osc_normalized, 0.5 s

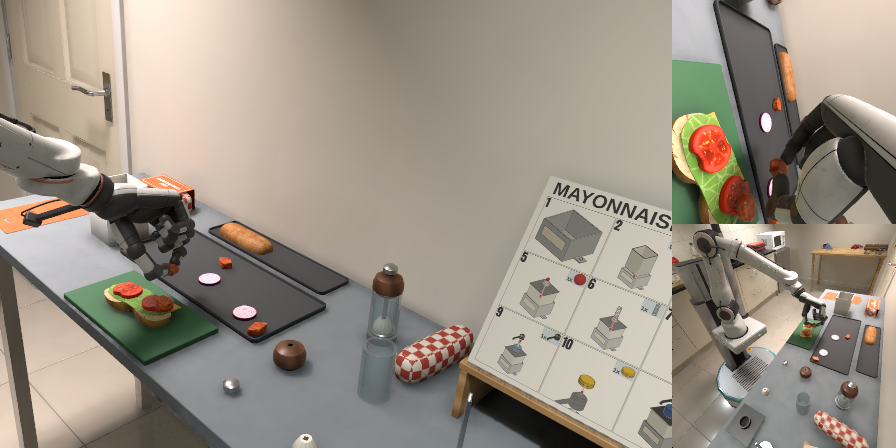R 562 229 87, 37 -45 -82, 80 61 3, 6, tips 24 44 155, 25 82 157, 9 62 97, -14 58 86, -31 57 78. Base. Camera 176 -710 632, 57 72 -40, 80 -59 8

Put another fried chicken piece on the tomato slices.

[-0.268, -0.060, -0.179, 0.010, -0.017, -0.444, 1.00, 0.000, 0.000, 0.000, 0.000, 0.000, 0.000, 0.000, 0.000, 0.000, 0.000, 0.000, 0.000, 0.000, 0.000, 0.000, 0.000, 0.000, 0.000]
